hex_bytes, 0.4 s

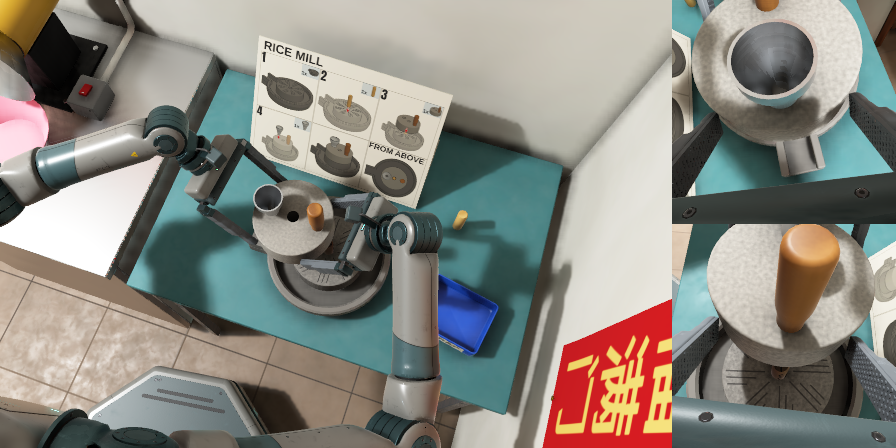R -40 1119 386, -61 75 26, 41 1 91, 128. L -156 1120 438, 58 77 -27, -41 -1 -91, 128. Base. Camera 1303, -1 94 34, 100 1 0

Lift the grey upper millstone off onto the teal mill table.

A2F7DDB0176C7FF87F0004EC7DE5EA76B80087C000800800800
